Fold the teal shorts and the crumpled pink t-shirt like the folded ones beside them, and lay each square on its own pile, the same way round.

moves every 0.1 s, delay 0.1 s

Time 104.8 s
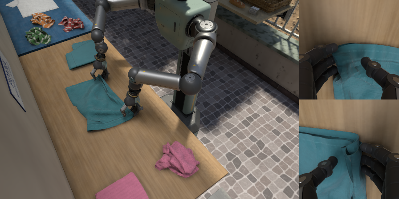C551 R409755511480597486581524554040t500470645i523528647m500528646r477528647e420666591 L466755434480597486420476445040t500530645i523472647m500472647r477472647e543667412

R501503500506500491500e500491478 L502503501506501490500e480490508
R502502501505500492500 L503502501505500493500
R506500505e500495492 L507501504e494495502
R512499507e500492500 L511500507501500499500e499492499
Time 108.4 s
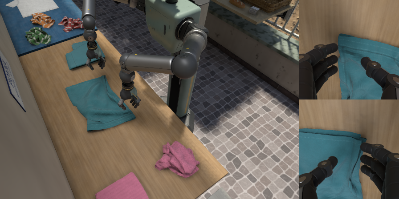C551 R408732515496600497583506556040t500470645i523528647m500528646r477528647e406636586 L468733432495600497418494444040t500530645i523472647m500472647r477472647e532636405

hold
hold
hold
hold
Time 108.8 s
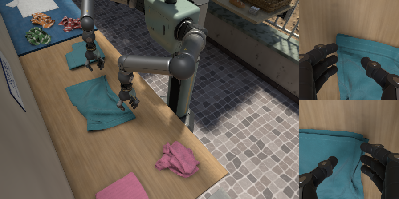C551 R406734514496600497583505556040t500470645i523528647m500528646r477528647e406636586 L466734431496600497417495444040t500530645i523472647m500472647r477472647e532636405

hold
R493500496t500503500i500497500m500498500r500497500 L494500498500501500500t500498500i500502500m500502500r500502500
R485500491t500504499r500498500 L487500495500502499500t500495499i500503499m500503499
R480500488t500511497i500494499m500495499r500494499 L483500493500503499500t500499500i500501500m500501500r500501500
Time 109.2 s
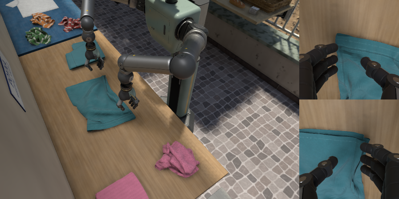C551 R404733513496600497583505556038t500471645i523527647m500527646r477527647e406636585 L465734431496600497417495445039t500529645i523473647m500473647r477473647e531636405

R478500487t500502500i500499500m500498500r500499500 L481500492500504500500t500496500i500502500m500502500r500502500
R476500485500500501500 L479500492501505500500t500500501i500500501m500500501r500501500
R474500484i500501500r500501500 L477500492501505499500
R472501483499500501500 L475501491500505499500t500501500
